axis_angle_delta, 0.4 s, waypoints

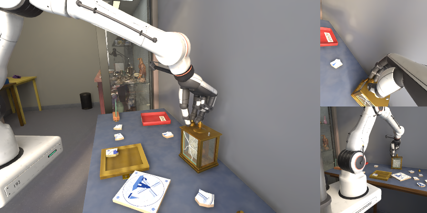R 727 163 157, -1 -1 -100, 74 67 -1, 14, tips 22 48 177, 34 83 178, 9 83 177, -14 58 81, -31 59 73. Base. Camera 627 -439 398, -4 95 -30, 100 4 -1

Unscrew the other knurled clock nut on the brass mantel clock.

position: 0.1 -0.1 0.0; rotation: 0.02 0.01 1.00 28.4; gripper: 0.0; thumb: -0.1 0.9 -0.3; index: -0.1 -0.5 -0.2; middle: 0.0 -0.4 -0.1; ring: -0.1 0.2 -0.2; little: 0.0 0.0 0.0
base: 0.0 0.0 0.0
